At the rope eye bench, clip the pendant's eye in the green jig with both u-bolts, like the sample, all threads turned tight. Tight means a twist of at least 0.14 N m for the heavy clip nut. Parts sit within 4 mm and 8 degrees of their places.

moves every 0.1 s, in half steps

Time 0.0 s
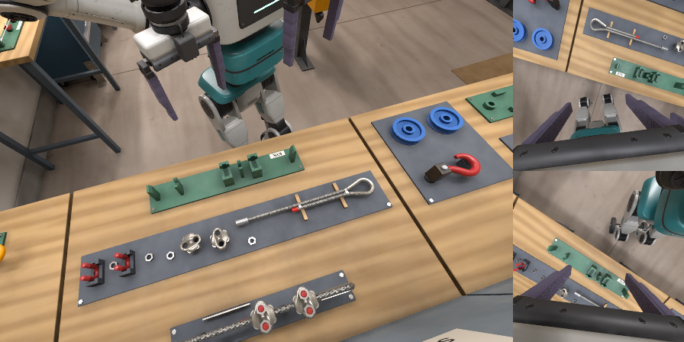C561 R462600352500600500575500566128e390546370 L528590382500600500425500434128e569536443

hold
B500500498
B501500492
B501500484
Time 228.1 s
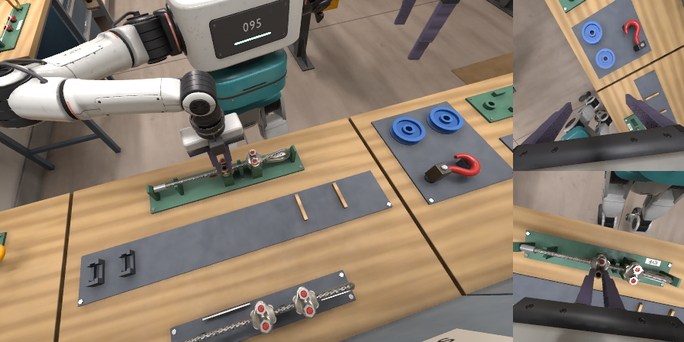C561 R472641330500600500597500526019e398564323 L587590388500600500494500400128e611556451

R500502500500610500500
R500502500500610500500e500488503
R500502500500608500500
R500502500500608500500
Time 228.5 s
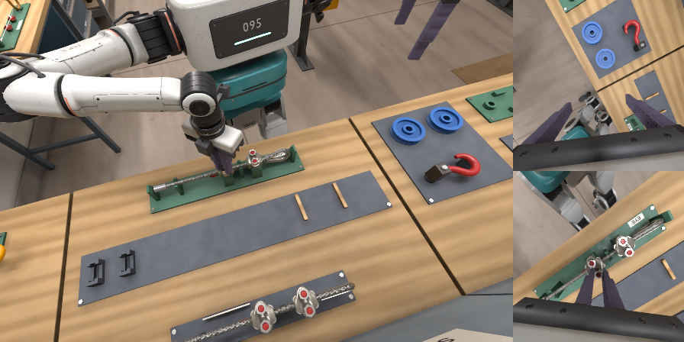C561 R472641330500600500584500445019e398562324 L587590388500600500494500400128e611556451

R500502500500610500500e497488503
R500502500500610500500
R500502500500608500500
R500502500500608500500e499486504
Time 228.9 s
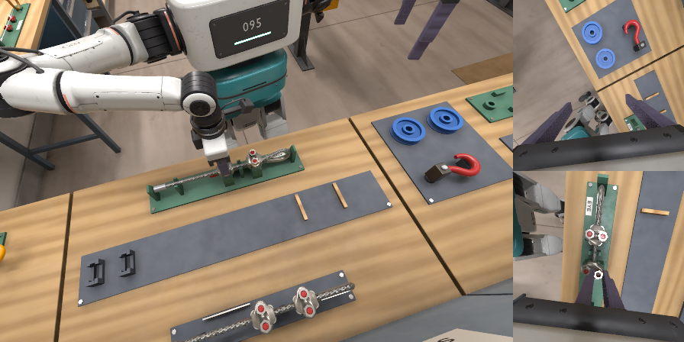C561 R472641330500600500516500401019e399560324 L587590388500600500494500400128e611556451

R500502500500610500500
R500502500500610500500
R500502500500608500500e499486504
R500502500498608499500
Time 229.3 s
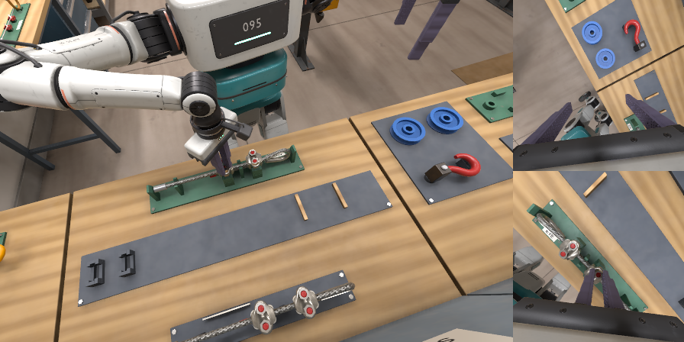C561 R472641330500600500437500422019e399557325 L587590388500600500494500400128e611556451

R500502500498610499500
R500502500500610500500e502486504
R500502500500608500500
R500502500500600500500
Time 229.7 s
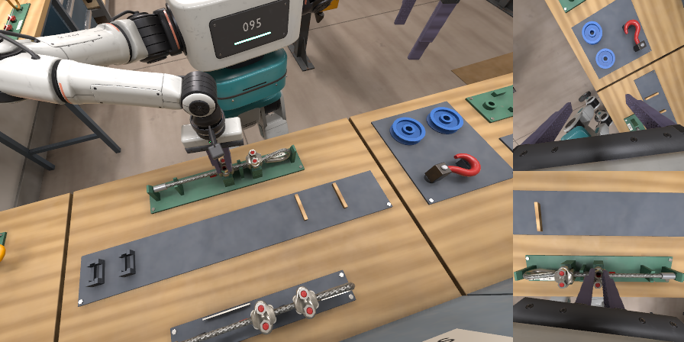C561 R472641330500600500400500495019e400554326 L587590388500600500494500400128e611556451

R500502500500562500500
R500502500500522500500
hold
hold
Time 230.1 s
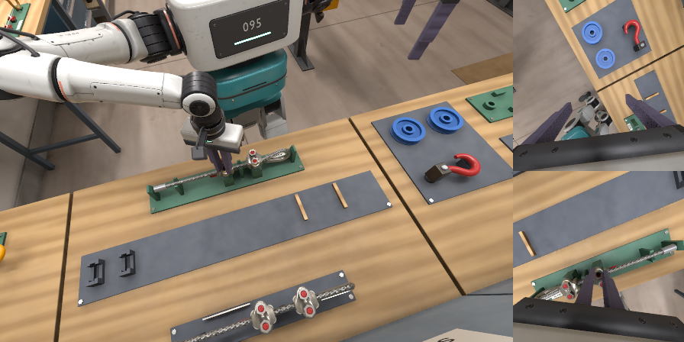C561 R472641330499600500403500523019e400553326 L587590388500600500494500400128e611556451

R500502500500500500510
hold
hold
hold
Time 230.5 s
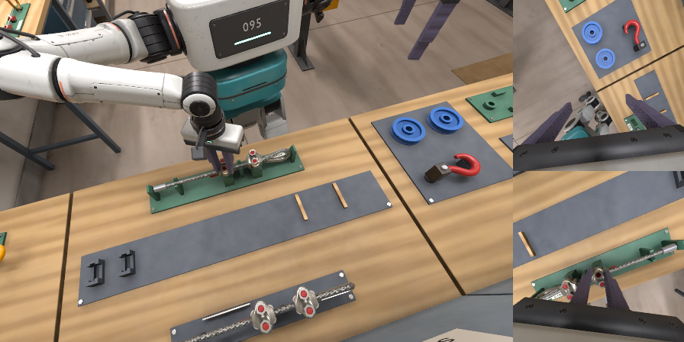C561 R472641330499600500403499524029e400553326 L587590388500600500494500400128e611556451

R500500500500490500500e496496502
R500496500500452500500e496500502
R500496500500412500500
R500498500500394500500
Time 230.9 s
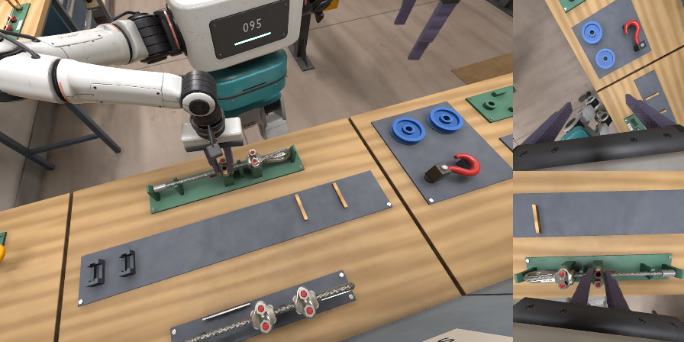C561 R472641330499600500401499488029e400554326 L587590388500600500494500400128e611556451

R500500500501392498500e495512496
R500500500501390498500
R500500500500390500500
R500500500500392500500
